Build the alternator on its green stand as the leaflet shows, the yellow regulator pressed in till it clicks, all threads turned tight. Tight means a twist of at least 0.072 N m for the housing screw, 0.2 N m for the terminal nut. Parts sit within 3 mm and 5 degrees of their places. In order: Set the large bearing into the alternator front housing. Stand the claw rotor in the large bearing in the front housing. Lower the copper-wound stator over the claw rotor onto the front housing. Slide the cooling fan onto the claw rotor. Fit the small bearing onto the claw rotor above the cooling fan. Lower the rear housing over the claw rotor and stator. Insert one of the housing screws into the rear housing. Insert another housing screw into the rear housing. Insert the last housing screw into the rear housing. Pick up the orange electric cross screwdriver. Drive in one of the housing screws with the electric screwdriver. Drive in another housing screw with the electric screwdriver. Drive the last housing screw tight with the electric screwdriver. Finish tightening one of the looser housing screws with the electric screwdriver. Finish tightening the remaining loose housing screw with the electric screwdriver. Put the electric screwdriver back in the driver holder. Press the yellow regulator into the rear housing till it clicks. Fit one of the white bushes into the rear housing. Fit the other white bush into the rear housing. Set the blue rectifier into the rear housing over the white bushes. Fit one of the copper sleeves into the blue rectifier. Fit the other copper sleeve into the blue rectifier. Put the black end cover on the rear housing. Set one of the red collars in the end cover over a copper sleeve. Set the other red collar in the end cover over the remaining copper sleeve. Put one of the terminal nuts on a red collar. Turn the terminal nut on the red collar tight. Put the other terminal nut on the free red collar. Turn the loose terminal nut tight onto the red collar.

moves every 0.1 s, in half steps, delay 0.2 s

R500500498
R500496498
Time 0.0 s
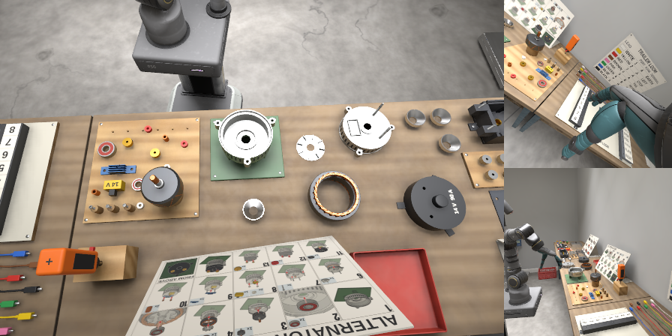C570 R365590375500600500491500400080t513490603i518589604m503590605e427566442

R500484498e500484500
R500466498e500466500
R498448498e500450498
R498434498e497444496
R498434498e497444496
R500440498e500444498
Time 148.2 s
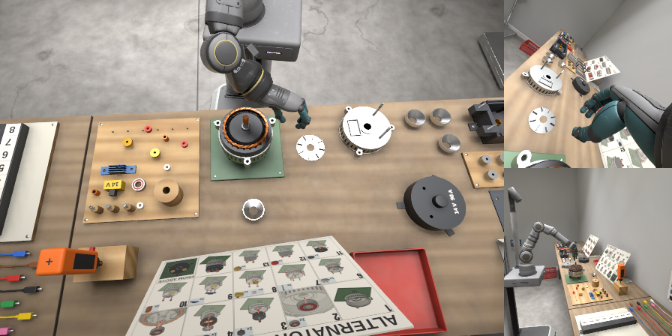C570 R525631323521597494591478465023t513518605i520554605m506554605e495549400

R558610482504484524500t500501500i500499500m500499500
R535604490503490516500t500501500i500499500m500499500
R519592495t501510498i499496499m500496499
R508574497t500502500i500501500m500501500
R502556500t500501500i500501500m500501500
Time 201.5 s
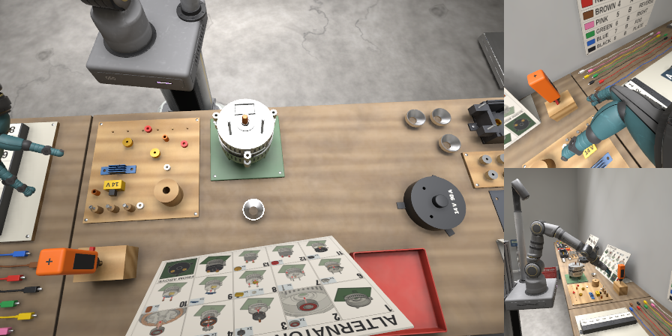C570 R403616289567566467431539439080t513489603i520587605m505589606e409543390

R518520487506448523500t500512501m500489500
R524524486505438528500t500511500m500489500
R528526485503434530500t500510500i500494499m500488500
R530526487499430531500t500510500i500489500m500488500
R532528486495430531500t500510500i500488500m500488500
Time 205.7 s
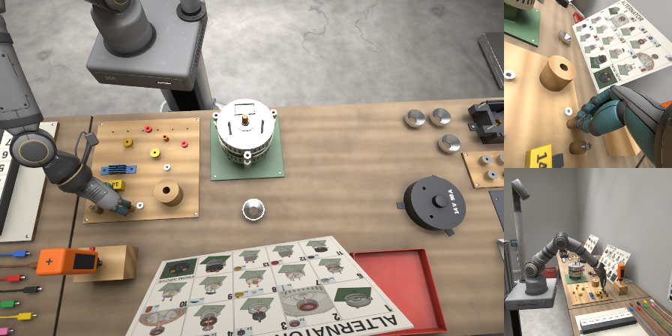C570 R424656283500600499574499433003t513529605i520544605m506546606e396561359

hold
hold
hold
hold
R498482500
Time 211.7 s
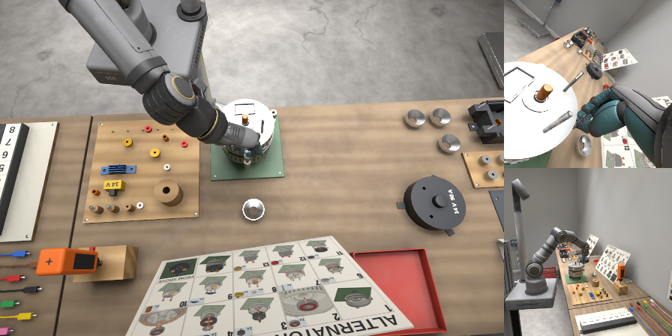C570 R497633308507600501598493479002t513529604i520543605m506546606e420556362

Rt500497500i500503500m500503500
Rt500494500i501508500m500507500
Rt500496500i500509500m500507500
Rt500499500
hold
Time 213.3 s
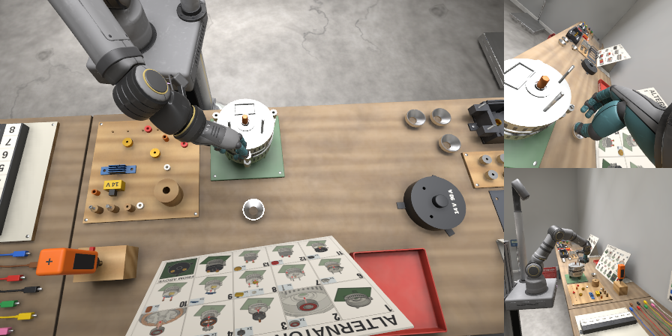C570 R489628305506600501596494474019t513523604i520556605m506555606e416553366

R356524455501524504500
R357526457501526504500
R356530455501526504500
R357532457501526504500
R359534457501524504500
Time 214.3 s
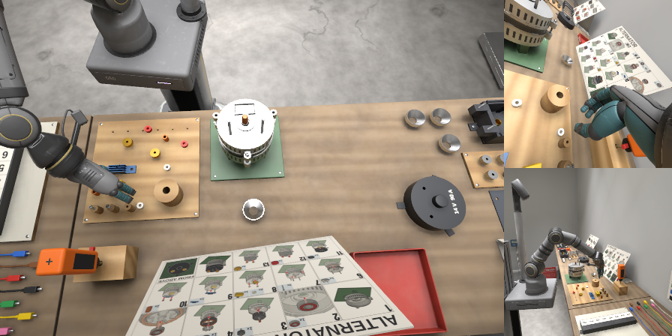C570 R428641286502600500580498440019t513523604i520556605m506555606e400554367

R449550484
R472546491
R489532498
hold
hold
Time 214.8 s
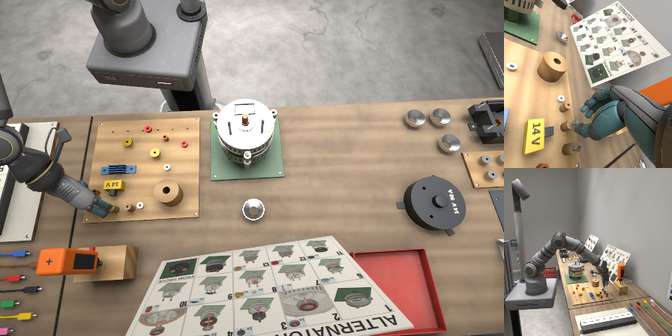C570 R414650282500600501575500434019t513523604i520556605m506555606e394560362

hold
hold
hold
hold
R502500500
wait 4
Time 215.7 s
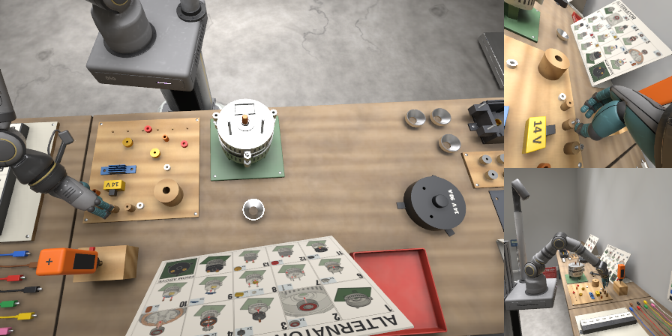C570 R414652282500600500575500434019t513523604i520556605m506555606e393561361

R500508500
R500518500498502500500
R500524500
R498522500
hold
R498506500
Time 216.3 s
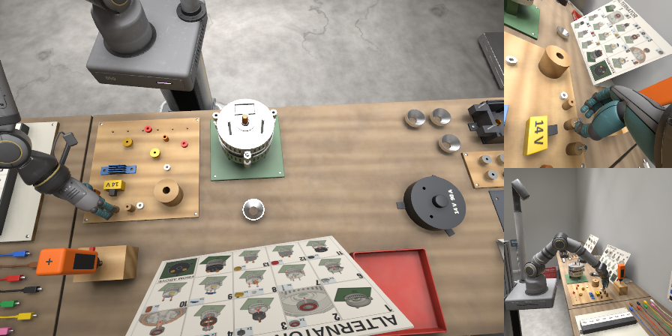C570 R414655282500600499574500433019t513523604i520556605m506555606e393561360

hold
R500500500t500502500i500498500m500496499
Rt500505500i500496500m500494499
Rm500494500
Rt500504500i500496500m500495500
Rt500504500i500496500m500495500
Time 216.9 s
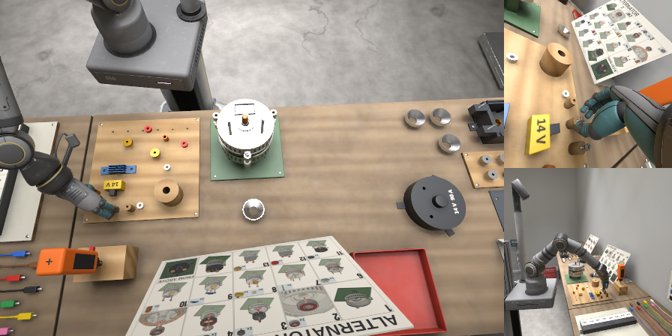C570 R414656282500600499574500433016t513525604i520554605m506552605e392562360

Rt500504500i500496500m500495500
Rt500504500i500496500m500495500
Rt500504500i500495500m500495500
Rt500499500i500495500m500499500
Rt500502499i500499499m499499499
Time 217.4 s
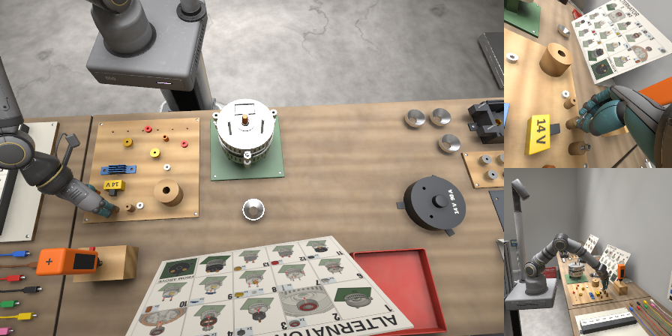C570 R414656282500600499574500433004t513530605i520549605m506545605e392562360

hold
Rt500504499i500501499
hold
hold
R500482500t500502500i499499500
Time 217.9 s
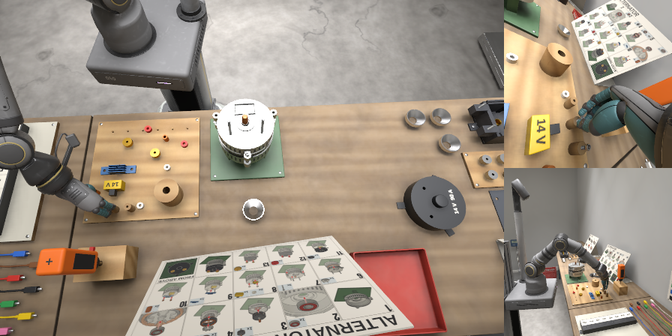C570 R414656282500600499574500433002t513531604i520547605m505543605e392562360

R500464500
R502436502i499498500
R512418508
R536406520
R563404536
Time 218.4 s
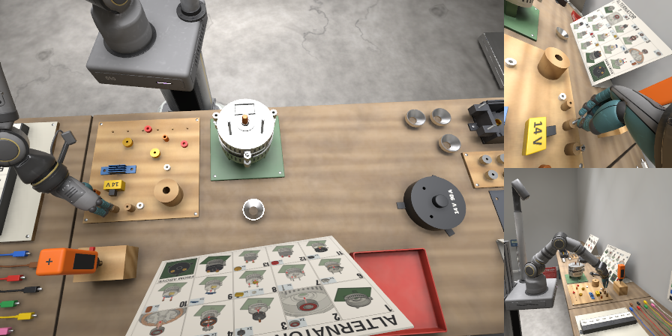C570 R414652282500600499574500433002t513532605i520549605m505543605e393560361

R589410548
R603416558
R614424562
R617430565
R619434565
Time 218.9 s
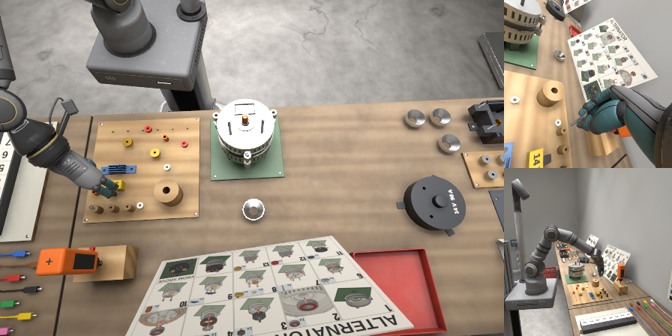C570 R425634288500600499574500433002t512531605i520548606m505543605e403549374

R619438565
R621440565
R621442567
R623444566
R623448568
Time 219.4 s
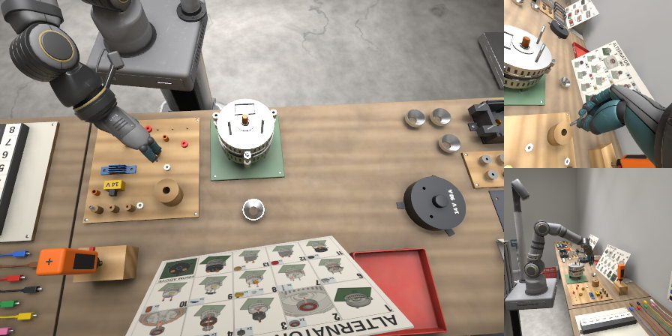C570 R450620301500600499574500433002t512531605i520548606m505543605e413543389

R625452568
R625456568
R627464570
R627476570
R627494570
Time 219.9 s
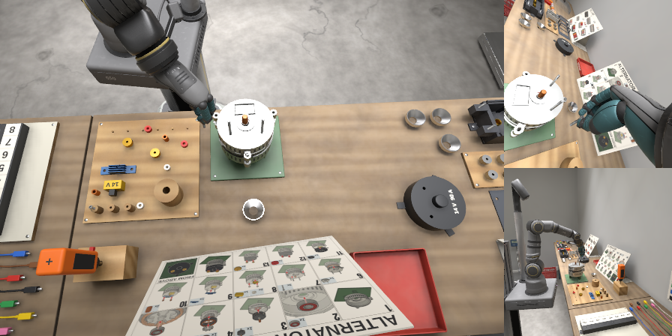C570 R479608317500600499574500433002t512531605i520548606m505543605e417542397

R625514568
R609544558
R587568548
R558582531
R534580519
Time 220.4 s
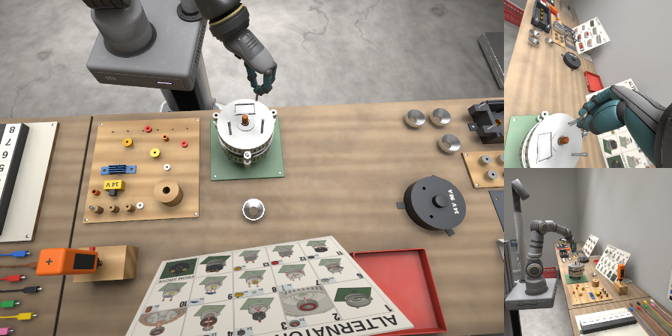C570 R505608332499600499574500433002t512531605i520548606m505543605e421543390

R514566508
R502550502
R498528498
hold
R498502500
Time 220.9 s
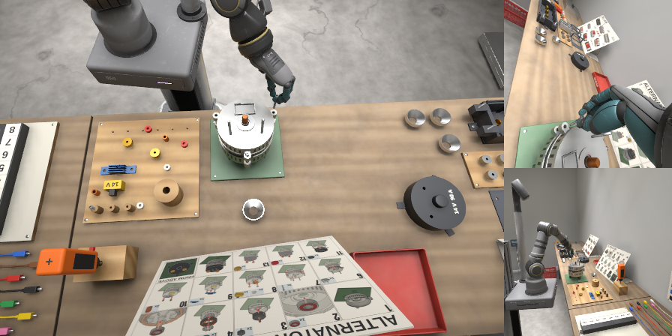C570 R514623336500600499574500433002t512531605i520548606m505543605e426546383

hold
hold
R496500499502500498500
R495500497501500496500
R495500497503500495500
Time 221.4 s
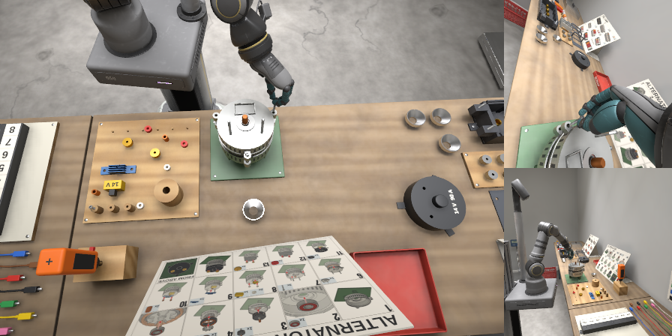C570 R514625336500600499574499433002t512531605i520548606m505543605e427547382

R496500499503500495500
R496500499503500495500
R496502499501500496500
R496500499501500494500
R496502499503500493500
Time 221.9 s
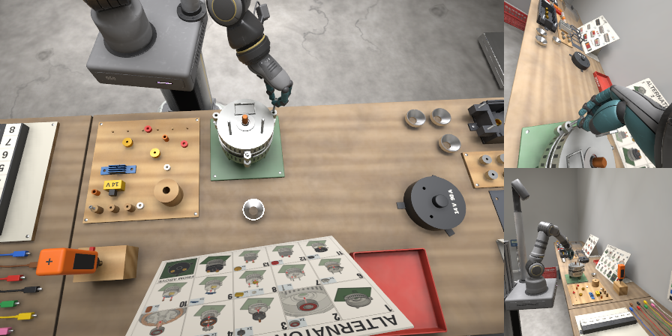C570 R513625336503600501574499433002t512531605i520548606m505543605e426546382

hold
R496502499503500495500
hold
hold
R498498498
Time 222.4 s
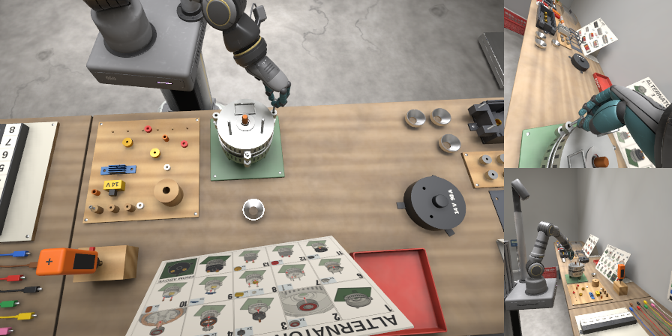C570 R513626336506600503574497433002t512531605i520548606m505543605e425546382

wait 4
R496498499
hold
hold
hold
R498500498
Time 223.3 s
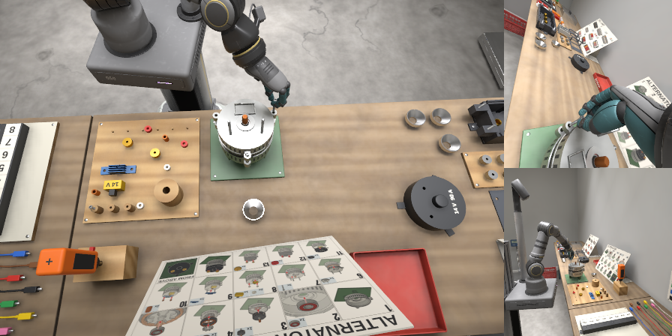C570 R513626336507600503574497433002t512531605i520548606m505543605e425546382

R497500496502500500500
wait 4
R498498500500500498500
hold
hold
hold
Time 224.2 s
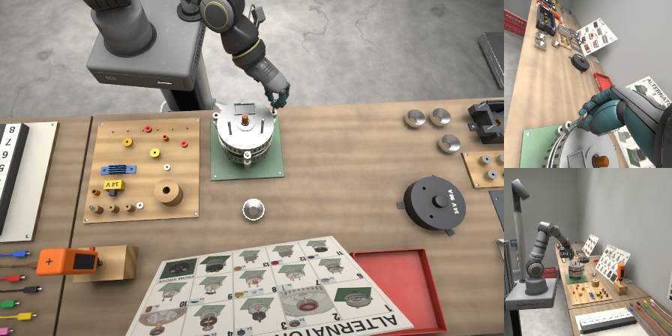C570 R513626336507600504574497433002t512531605i520548606m505543605e425546382

R498500498498500498500
hold
R498504500
R498508500498500500500
R498514500
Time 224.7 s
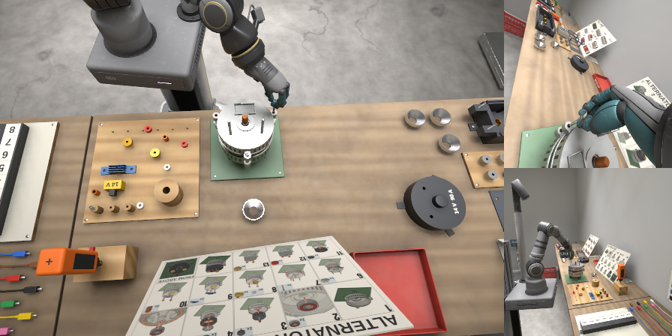C570 R513626336509600503574495433002t512531605i520548606m505543605e425546382

R498522498
R498528498
R498530498
R498522498
hold
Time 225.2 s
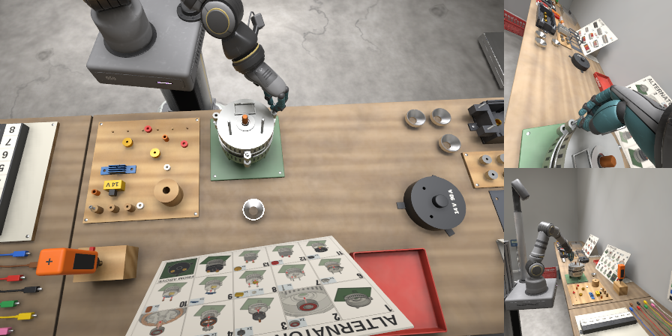C570 R513629336508600502574495433002t512531605i520548606m505543605e426547382

hold
hold
hold
Rt500501499i500499499
Rt499500500i500499500
Rt500499500i500501500m500501500
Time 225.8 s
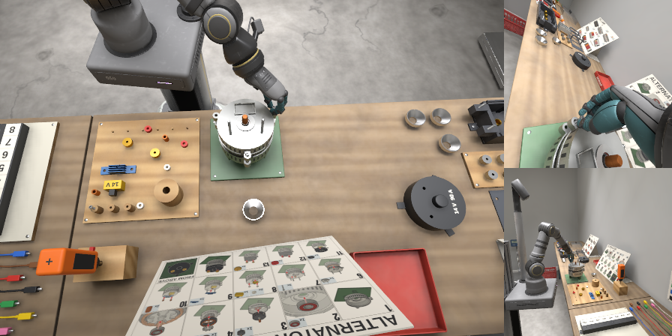C570 R513632336508600502574495433002t512531605i520548606m505543605e427547381

Rt500498500i500502500m500502500
Rt500497500i500503500m500503500
Rt500497500i500504500m500504500
Rt500494500i500506500m500509500
Ri500504500
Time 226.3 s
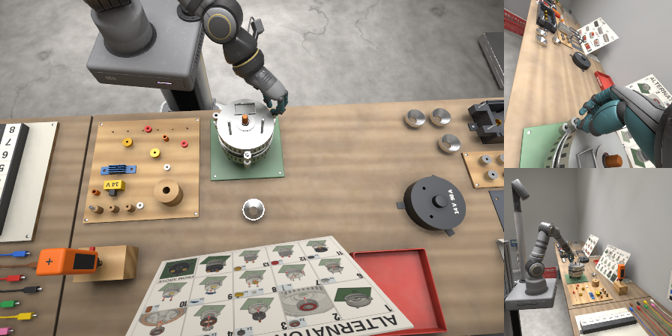C570 R513632336508600502574495433006t512529605i520550605m505545605e427547381

hold
Rm500503501
Rt501500500
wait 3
R498476498t500499500i500501500m500501500
R493452497
R476424488500508500500
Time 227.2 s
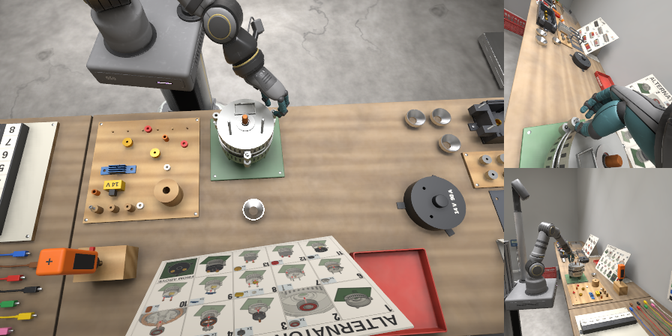C570 R513632336508600502574495433018t513524605i520555605m505554606e427547381

R454412477500518500500
R420420461500532500500
R392440447500544502500
R372468437500552502500
R363488432501556504500
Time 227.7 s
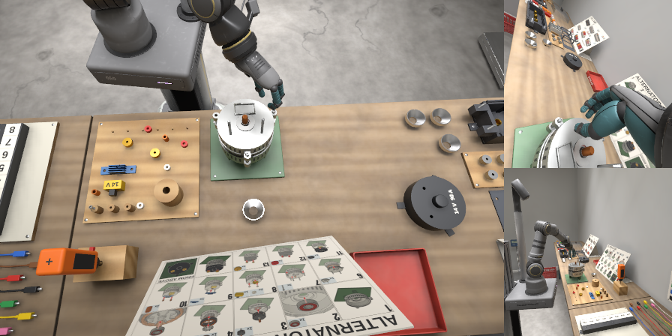C570 R507619333508600501568495427020t513523605i520556605m505555606e421544388

R360504430501558504500
R360514430501558504500
R360524430501558504500
R362530430503556504500
R362534430503556504500
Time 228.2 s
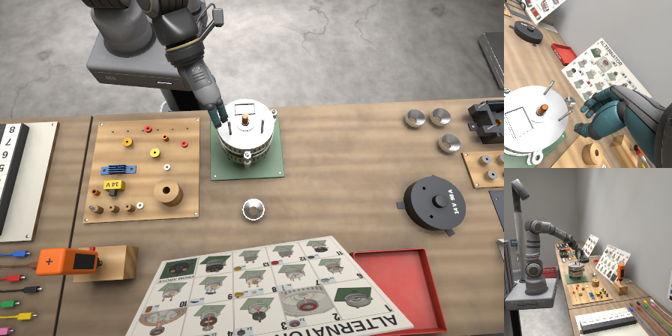C570 R479616319507600499535496406020t513523605i520556605m505555606e418542400

R364536430503556504500
R365538432501556504500
R365540434501556504500
R367544433501554504500
R367546433502554502500
